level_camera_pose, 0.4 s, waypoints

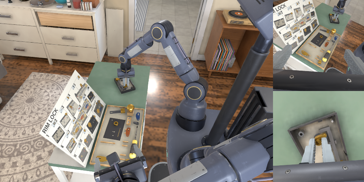R -49 910 1017, 0 100 0, -99 0 -16, 12. L -44 557 295, -22 50 84, 94 -11 32, 110. Base. Camera 948, 2 69 72, 100 -3 0
R488728504500600500401500484012 L489639324478550584594489532110 B500500500

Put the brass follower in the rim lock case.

R488730504500600500401500484000
